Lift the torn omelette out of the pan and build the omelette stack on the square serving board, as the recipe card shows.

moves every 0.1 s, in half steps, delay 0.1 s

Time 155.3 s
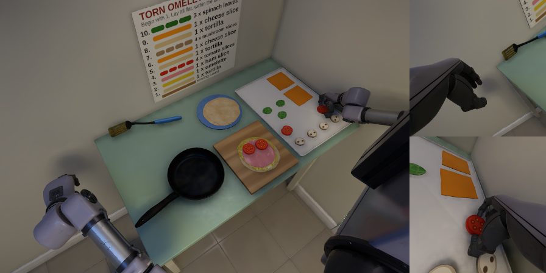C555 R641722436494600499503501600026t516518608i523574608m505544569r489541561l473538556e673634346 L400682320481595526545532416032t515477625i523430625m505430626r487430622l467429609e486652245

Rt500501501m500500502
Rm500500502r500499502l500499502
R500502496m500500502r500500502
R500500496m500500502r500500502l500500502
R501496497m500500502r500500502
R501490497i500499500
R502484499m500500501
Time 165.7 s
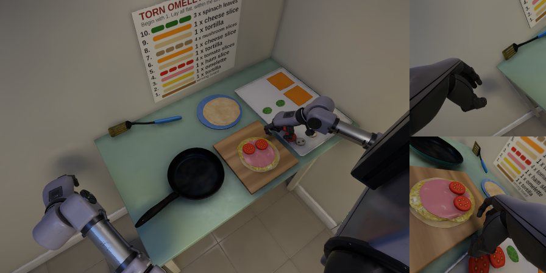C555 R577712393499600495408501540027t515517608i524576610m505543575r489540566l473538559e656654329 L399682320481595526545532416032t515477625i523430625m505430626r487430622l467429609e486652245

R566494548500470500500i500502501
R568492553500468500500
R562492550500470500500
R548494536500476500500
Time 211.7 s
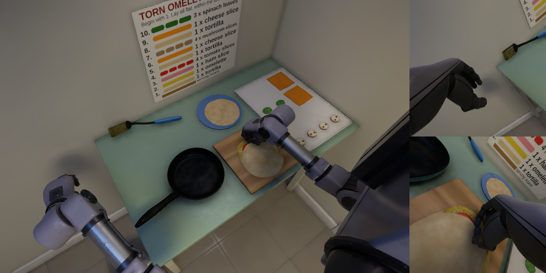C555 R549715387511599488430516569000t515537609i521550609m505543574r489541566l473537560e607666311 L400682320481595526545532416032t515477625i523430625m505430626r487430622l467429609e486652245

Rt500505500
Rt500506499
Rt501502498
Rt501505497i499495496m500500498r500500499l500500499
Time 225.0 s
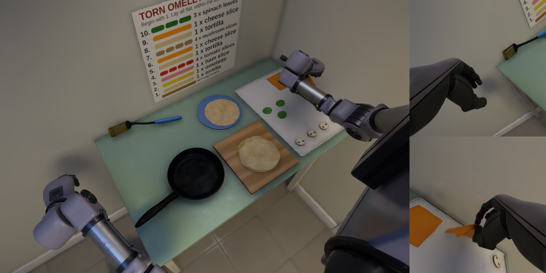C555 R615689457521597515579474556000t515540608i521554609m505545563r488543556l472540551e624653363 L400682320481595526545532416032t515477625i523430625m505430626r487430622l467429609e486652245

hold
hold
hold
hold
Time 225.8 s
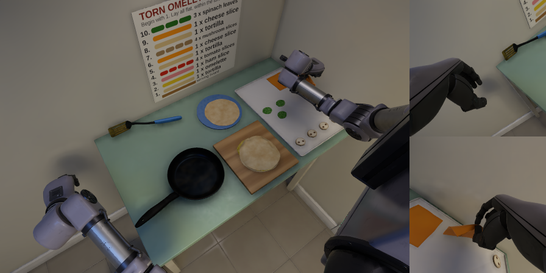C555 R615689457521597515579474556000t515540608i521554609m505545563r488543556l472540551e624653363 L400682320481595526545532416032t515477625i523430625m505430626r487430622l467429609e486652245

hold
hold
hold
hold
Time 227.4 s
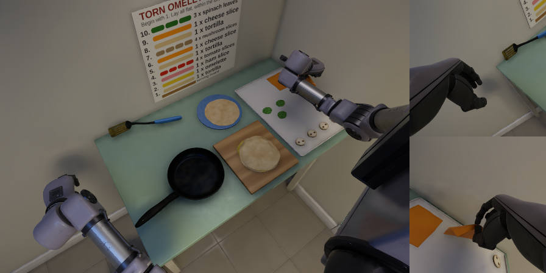C555 R615689457521597515579474556000t515540608i521554609m505545563r488543556l472540551e624653363 L400682320481595526545532416032t515477625i523430625m505430626r487430622l467429609e486652245

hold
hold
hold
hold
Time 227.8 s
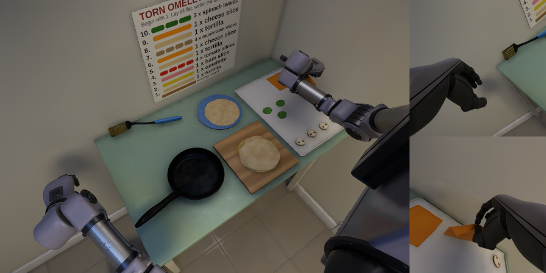C555 R615689457521597515579474556000t515540608i521554609m505545563r488543556l472540551e624653363 L400682320481595526545532416032t515477625i523430625m505430626r487430622l467429609e486652245

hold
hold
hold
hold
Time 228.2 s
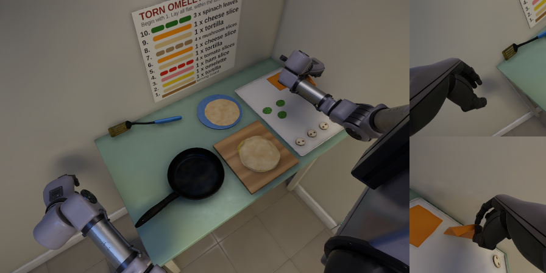C555 R615689457521597515579474556000t515540608i521554609m505545563r488543556l472540551e624653363 L400682320481595526545532416032t515477625i523430625m505430626r487430622l467429609e486652245

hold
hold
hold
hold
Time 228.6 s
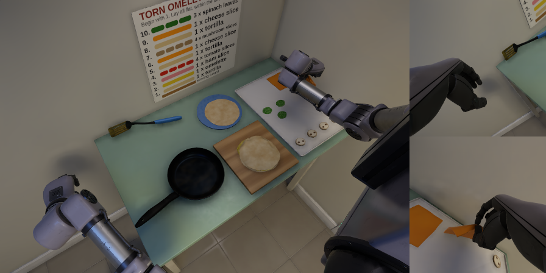C555 R615689457521597515579474556000t515540608i521554609m505545563r488543556l472540551e624653363 L400682320481595526545532416032t515477625i523430625m505430626r487430622l467429609e486652245

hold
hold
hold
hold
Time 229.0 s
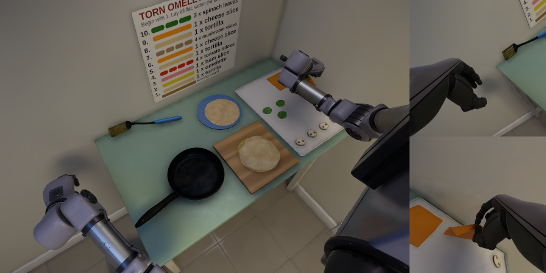C555 R615689457521597515579474556000t515540608i521554609m505545563r488543556l472540551e624653363 L400682320481595526545532416032t515477625i523430625m505430626r487430622l467429609e486652245

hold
R492500492500492500500
R484498483500484500500
R477500471500478500500
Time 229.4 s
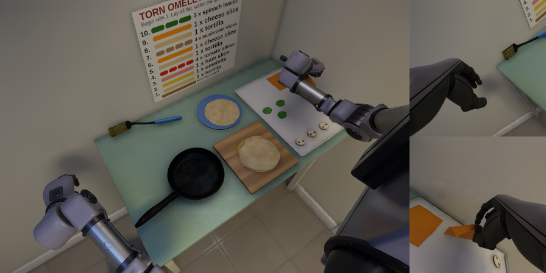C555 R615689456521597515578474557000t515540608i521554609m505545563r488543556l472540551e624653362 L400682320481595526545532416032t515477625i523430625m505430626r487430622l467429609e486652245

R470500465499474503500
R463500459499468503500
R462500456499464503500
R461500454499462503500
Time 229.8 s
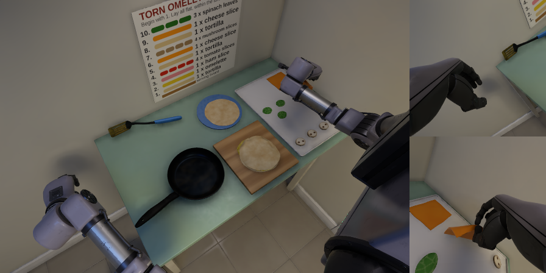C555 R607688448516597519563475574000t515540608i521554609m505545563r488543556l472540551e631657351 L400682320481595526545532416032t515477625i523430625m505430626r487430622l467429609e486652245

R459500454499462503500
R456500453499462503500
R458500453499462503500
R458500453501462502500
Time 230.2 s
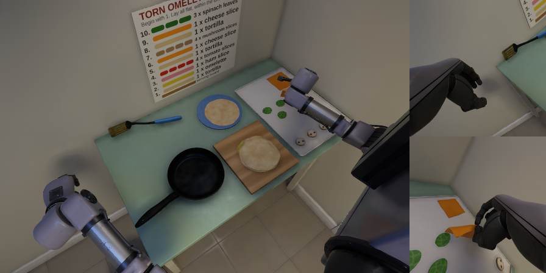C555 R598688438509597522540476588000t515540608i521554609m505545563r488543556l472540551e636659342 L400682320481595526545532416032t515477625i523430625m505430626r487430622l467429609e486652245

R458500453499462503500
R459500454499462503500
R459500454499462503500
R459500454499462503500
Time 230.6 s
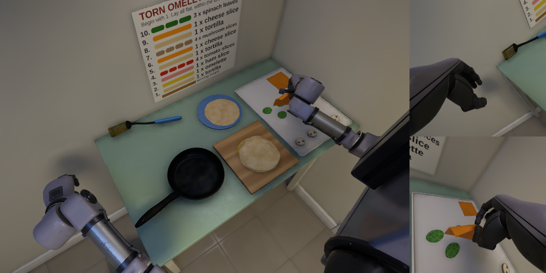C555 R589688428502597523514477596000t515540608i521554609m505545563r488543556l472540551e639661332 L400682320481595526545532416032t515477625i523430625m505430626r487430622l467429609e486652245

R456500453499462503500
R459500454499462503500
R459500454499462503500
R459500454499460503500
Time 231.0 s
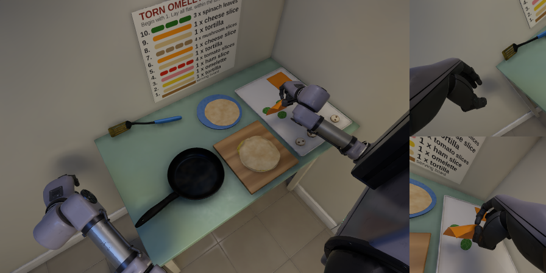C555 R579688418494597522487477597000t515540608i521554609m505545563r488543556l472540551e640661324 L400682320481595526545532416032t515477625i523430625m505430626r487430622l467429609e486652245

R459500454499462503500
R459500454499462503500
R457500455499462503500
R457500455497462503500
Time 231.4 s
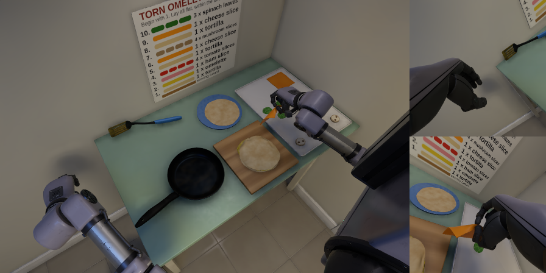C555 R571688410488597520464477590000t515540608i521554609m505545563r488543556l472540551e640662319 L400682320481595526545532416032t515477625i523430625m505430626r487430622l467429609e486652245

R457500455497462503500
R457500455499460503500
R459500454499462503500
R457498455499462503500
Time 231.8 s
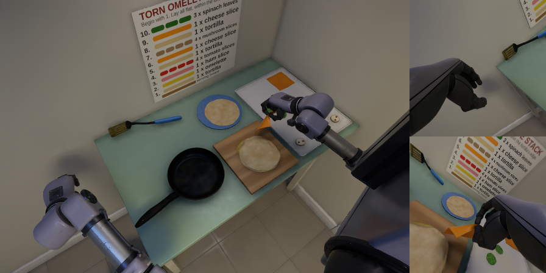C555 R562688400482597515441477577000t515540608i521554609m505545563r488543556l472540551e638662314 L400682320481595526545532416032t515477625i523430625m505430626r487430622l467429609e486652245

R457500455498460501500
R457500455496460502500
R457500455497460503500
R457500455499462503500
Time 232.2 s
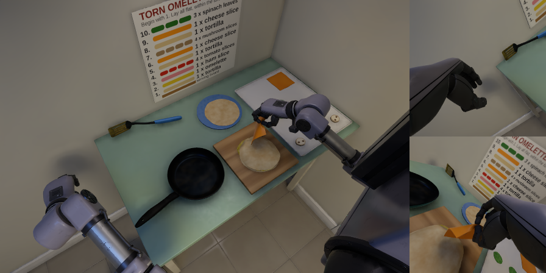C555 R553688390478597509422477558000t515540608i521554609m505545563r488543556l472540551e634663312 L400682320481595526545532416032t515477625i523430625m505430626r487430622l467429609e486652245

R458500457498464501500
R459500461496466502500
R465500465496468502500
R472500471498474501500
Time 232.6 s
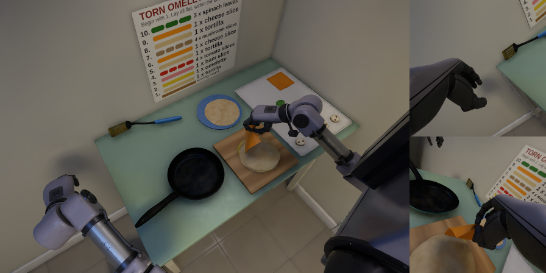C555 R543688379475597501409476532000t515540608i521554609m505545563r488543556l472540551e626665312 L400682320481595526545532416032t515477625i523430625m505430626r487430622l467429609e486652245

R477500477498482501500
R481500480498488501500
R484502483
R493516488
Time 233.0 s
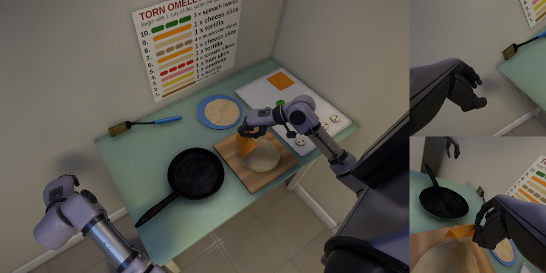C555 R538688375474597498405475521000t515540608i521554609m505545563r488543556l472540551e622666311 L400682320481595526545532416032t515477625i523430625m505430626r487430622l467429609e486652245

R504528494
R526532500500500504500
R545532505499500509500
R560528507498500512500
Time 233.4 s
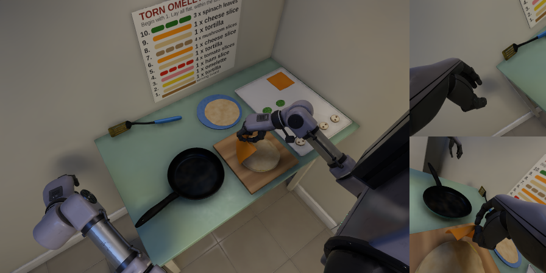C555 R539693373473596497406474521000t515540608i521554610m505545563r488543556l472540551e624665309 L399682320481595526545532416032t515477625i523430625m505430626r487430622l467429609e486652245

R564526508497500514500
R562532508499500518500
R559538505497500519500
R554544505497500519500
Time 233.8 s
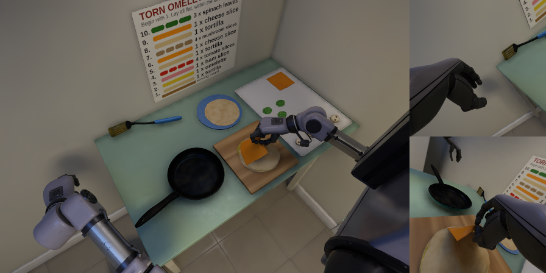C555 R552699375464593496409465521000t515540608i521554610m505545563r488543556l472540551e649658317 L400682320482595526545532416032t515477625i523430625m505430626r487430622l467429609e486652245

R548544506499500518500
R537538506500500515500
R525528502498500510500
R512516502498500505500
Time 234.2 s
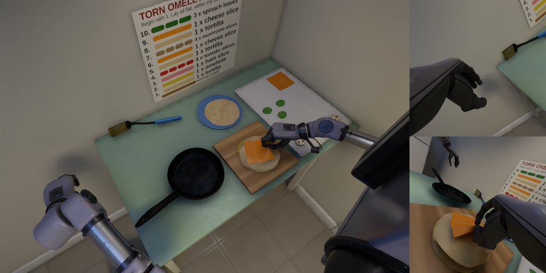C555 R562708376452587495414454521000t515540608i521554610m505545563r488543556l472540551e664648326 L400682320482595526545532416032t515477625i523430625m505430626r487430622l467429609e486652245

hold
hold
hold
hold
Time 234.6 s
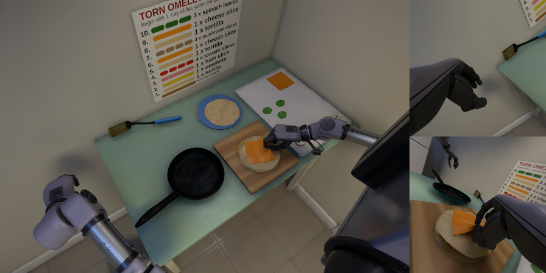C555 R563709376450587495415453522000t515540608i521554610m505545563r488543556l472540551e665648327 L400682320481595526545532416032t515477625i523430625m505430626r487430622l467429609e486652245

hold
hold
R500498500
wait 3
Rt501505497i500495497m500500501r500500501l500500501
Rt500499499i500501499m500499505r500499504l500499504
Rt500492500i501508500m500499509r500497507l500499504
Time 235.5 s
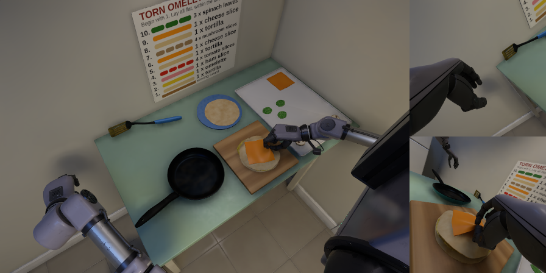C555 R563709376450587494415453522000t515539608i521554610m505545563r488543556l472540551e665648327 L400682320481595526545532416032t515477625i523430625m505430626r487430622l467429609e486652245

Rt500490501i501510500m500501507r500499506l501498506
Rt500491501m500500506r500499506l500499505
Rl500499504
hold
